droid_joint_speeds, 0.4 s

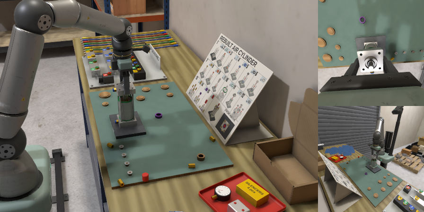R joints -5 17 31 101 -9 64 39, 447 245 1047, 0 0 -100, 1 -100 0, 67. Torso joints 487. Base. Camera 244 -1004 1667, 23 84 -49, 96 -26 -1

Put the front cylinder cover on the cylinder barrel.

[-0.01, 0.02, -0.01, 0.03, -0.01, -0.05, 0.01, 0.48, 0.000, 0.000, 0.000, 0.000]
